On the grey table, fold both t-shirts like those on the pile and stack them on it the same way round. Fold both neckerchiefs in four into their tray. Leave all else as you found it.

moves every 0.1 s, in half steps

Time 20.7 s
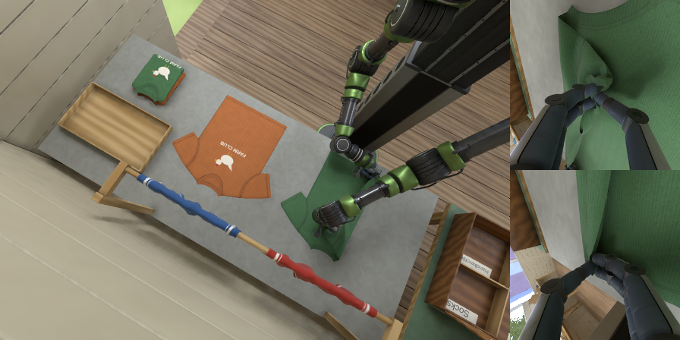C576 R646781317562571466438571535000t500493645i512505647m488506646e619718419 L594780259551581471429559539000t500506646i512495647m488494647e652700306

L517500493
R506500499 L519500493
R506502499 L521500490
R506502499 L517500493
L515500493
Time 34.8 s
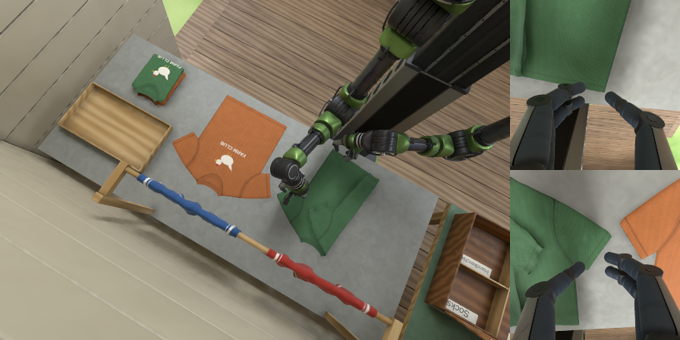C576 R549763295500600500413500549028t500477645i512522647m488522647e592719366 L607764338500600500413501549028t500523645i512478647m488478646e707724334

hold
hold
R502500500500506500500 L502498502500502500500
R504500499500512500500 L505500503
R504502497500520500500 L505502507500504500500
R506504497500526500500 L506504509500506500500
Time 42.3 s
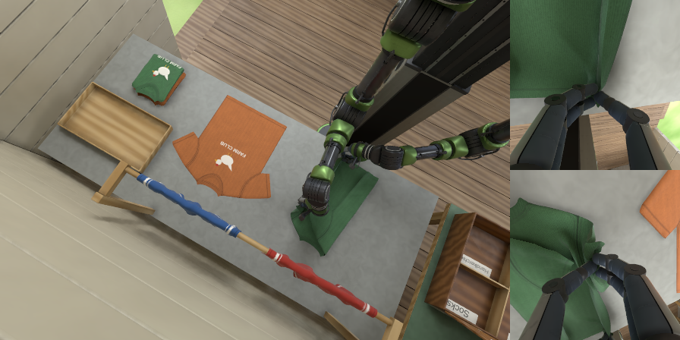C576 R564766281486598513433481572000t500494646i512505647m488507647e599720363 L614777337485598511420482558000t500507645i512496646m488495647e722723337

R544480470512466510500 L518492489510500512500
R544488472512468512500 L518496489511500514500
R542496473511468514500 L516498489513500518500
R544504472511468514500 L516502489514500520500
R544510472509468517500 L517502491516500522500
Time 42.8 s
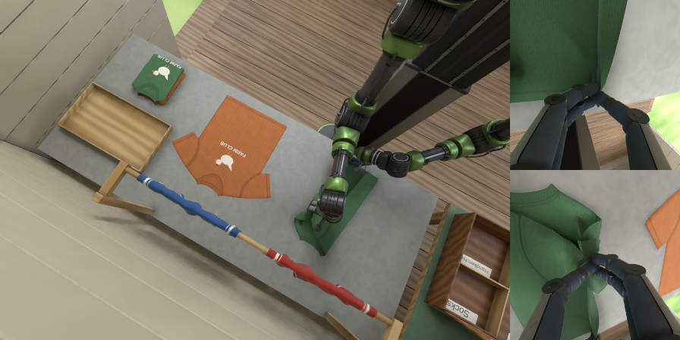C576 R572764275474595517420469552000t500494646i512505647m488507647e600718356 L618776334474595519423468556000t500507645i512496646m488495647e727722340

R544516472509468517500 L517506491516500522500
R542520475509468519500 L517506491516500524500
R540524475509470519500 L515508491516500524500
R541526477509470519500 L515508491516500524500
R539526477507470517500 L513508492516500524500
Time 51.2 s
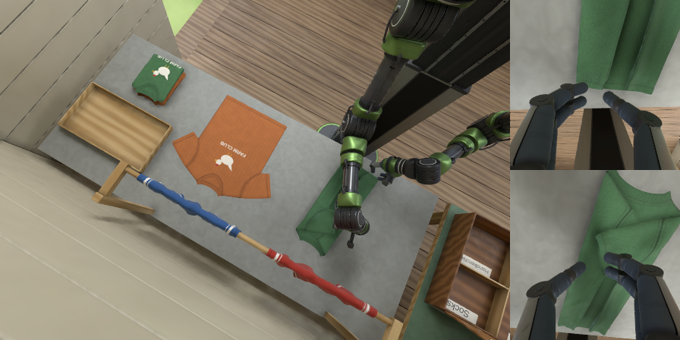C576 R602766259500600500403500525026t500478645i512521646m488521647e603715348 L645766315500600500419500558022t500520645i512481646m488481647e733720349

hold
L500498502
R500490502e500492500 L500490502e500492500
R500476502e500476500 L500476502e500478500
R500456502e500460500 L500456502e498460500
R500440502e500448498 L500440502e498448500
R500432502e500442498 L500432502e498444500
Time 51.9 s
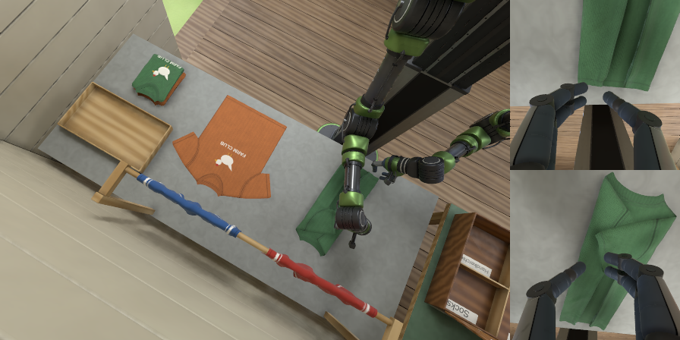C576 R602761259500600500403500525026t500478645i512521646m488521647e603710348 L645761315500600500419500558022t500520645i512481646m488481647e733715349

R500434502e500440498 L500434502e498442500
R500436502e500440498 L500436502e498442500
R500438502e500440500 L500440502e498442500
R500440502e500440500 L500442502e500442500
R500440502e500440500 L500440502e500442500
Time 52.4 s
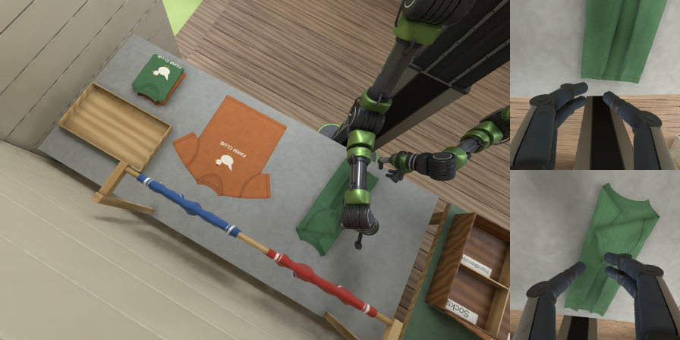C576 R602748259500600500403500525026t500478645i512521646m488521647e603699348 L645748315500600500419500558022t500520645i512481646m488481647e732704349

R501444504e500440500 L500446502e500440500
R501456504e500444500 L500456502e500444502
hold
hold
hold
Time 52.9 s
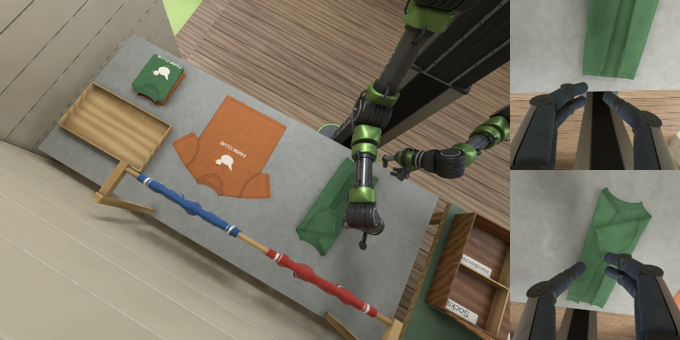C576 R602741259500600500403500524026t500478645i512521646m488521647e603690348 L645741315500600500419500558022t500520645i512481646m488481647e733695349

hold
R500500502t500498500i500502500m500502500 L502500487496500501500t500501500i500498500m500499499
R501502506500502500500t500489500i500511500m500511500 L505504469490500502500t500503500i500497500m500497499
R500508510500504500500t500481500i500519500m500519500 L507510444482500501500i500497500
R500512514500506500500t500476500i500524500m500524500 L509512423476500500500m500498500
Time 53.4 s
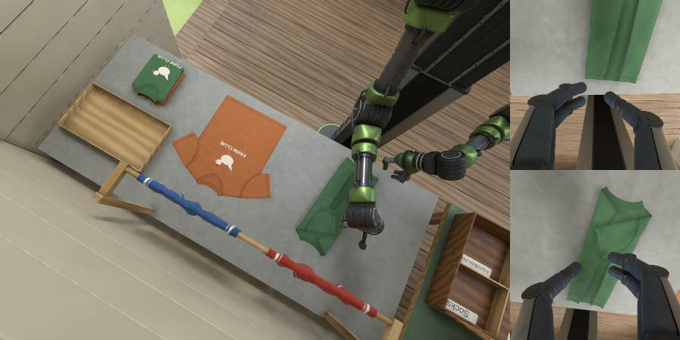C576 R602741260500600500403500525045t500468645i512530646m488530647e603690349 L645742311499600497419501558027t500523645i512479646m488479646e732695350

R499516516500508500500t500474500i500527500m500527500 L510512405468502501500
R499518516500508498500t500478500i500522500m500522500 L510510395464504502500
R499518518500508498500 L508506391460510501500
R499520518498508500500 L507504395457518499500
R499520520498508500500 L503500400457524497500
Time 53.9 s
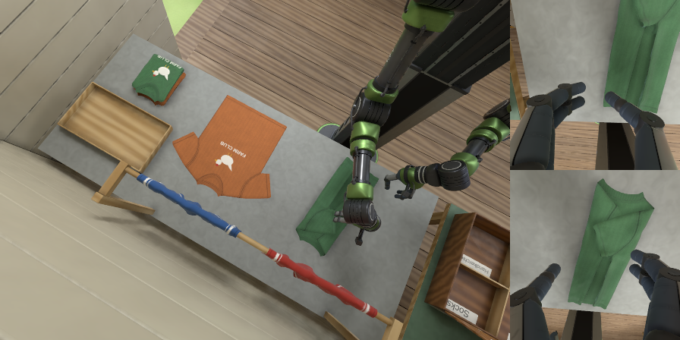C576 R602745263501600500405501530103t500439646i512559647m488559647e604692352 L647744291498597474421514560028t500523645i512478646m488478646e727696350

R499520520500508500500 L502498406457528495500
R501520520500508500500 L501496411457530495500
R501518518500508500500 L500494417458532493500
R501518518500508500500 L499492421460534491500
R501518518500508500500 L498490427462536490500
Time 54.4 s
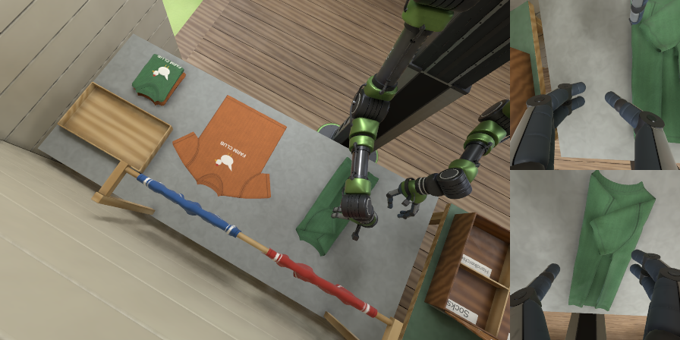C576 R602749266500600500406500535104t500439646i512560647m488559647e604693357 L647743273493586450435535568028t500523645i512478646m488478646e724696349

R499518518500508500500 L496488432462536490500
R499516516500508500500 L495486436462536490500
R499516516500508500500 L494486440463538488500
R501516516500508500500 L495486444465538486500
R501516516500508500500 L493486448467540483500
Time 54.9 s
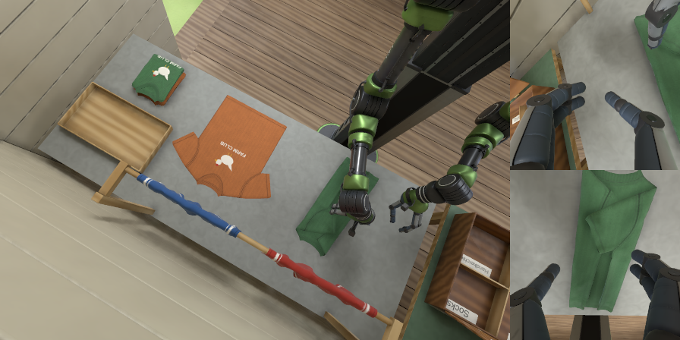C576 R602753269501600500408500540104t500439646i512560647m488559647e605695360 L646741260484573433456555570028t500523645i512478646m488478646e721697348

R501516516 L492484451469540483500
R498516514498506500500 L490484455469540483500
R499516516500506500500 L491486457469540483500
R499516516500508500500 L490488463471540483500
R501516516500508500500 L490488465472540480500
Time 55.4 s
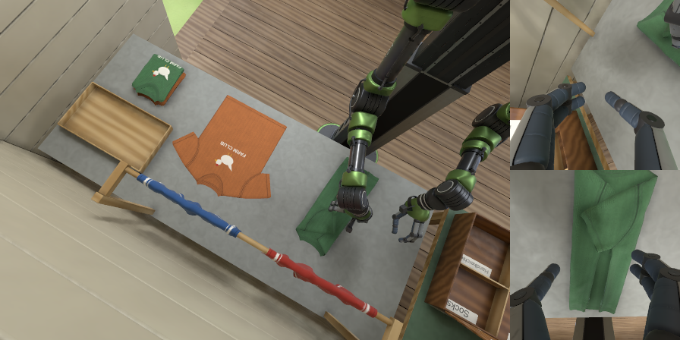C576 R602756271501600500410501544104t500439646i512560647m488559647e606696363 L644738251474561425479572566028t500523645i512478646m488478646e718698346

R501516516 L488488467474542480500
R501516516500506500500 L489490469474542480500
R500516514500506500500 L489492473474542478500
R500514514500508500500 L490496477476542478500
R500514514 L490496479476540478500
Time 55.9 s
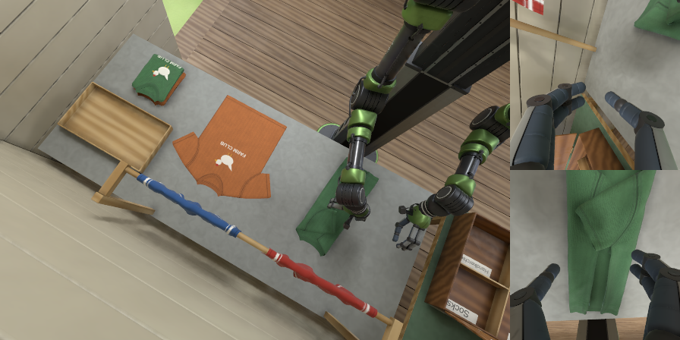C576 R602759274501600500412501548104t500439646i512560647m488559647e606696366 L641736244459552425509584553028t500523645i512478646m488478646e716698344

R500514514500506500500 L491498481478540475500
R498514514500506500500 L491500483480542475500
R498514514500506500500 L493502485481540475500
R500510512 L494500491487530482500
L497500496
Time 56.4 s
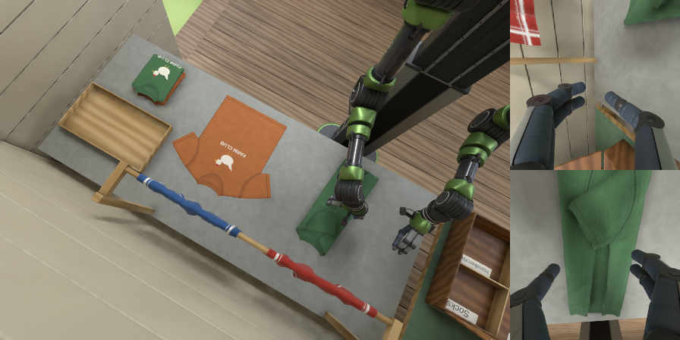C576 R601762276501600500414501551104t500439646i512560647m488559647e607697369 L639736241448550431535587536028t500523645i512478646m488478646e714698342

hold
hold
hold
hold
R501504504500502500500 L500500498495512493500
R499508508500504500500 L497500496489524484500
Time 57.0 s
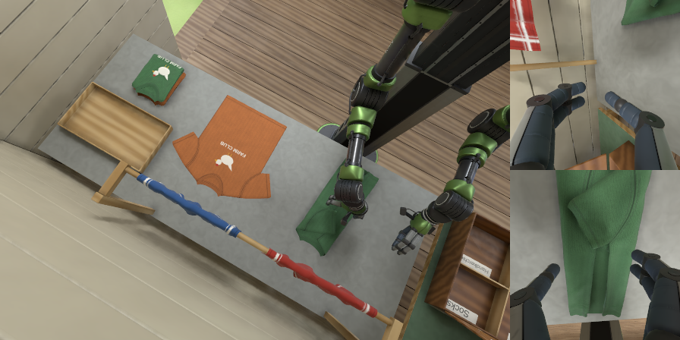C576 R601762277501600500414501552104t500439646i512560647m488559647e607697369 L639736241446550432538586533028t500523645i512478646m488478646e714698342

R500512512500506500500 L499502496486536476500
R499514516500506500500 L500504498485540472500
R499514516498506500500 L504508497485542472500
R499514516498506500500 L504510497487542472500
R500514514498506500500 L504512497487542470500
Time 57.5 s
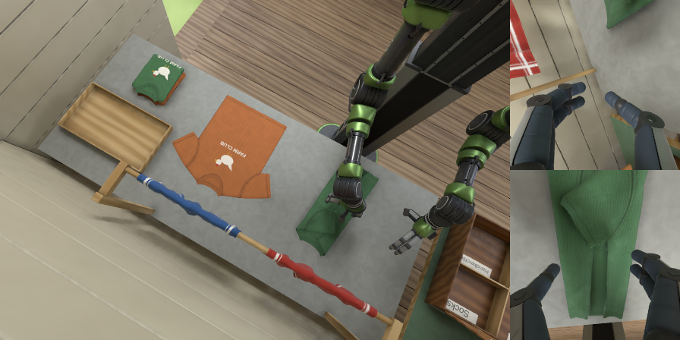C576 R601765279501600500417501555104t500439646i512560647m488559647e607697372 L639738240439554442558580513028t500523645i512478646m488478646e712699340

R500514514500506500500 L504514497487542470500
R502514512 L506516497487542470500
R502514510500504500500 L508516497489542469500
R501514506 L512516500491542469500
R501514504500502500500 L514516502492540467500
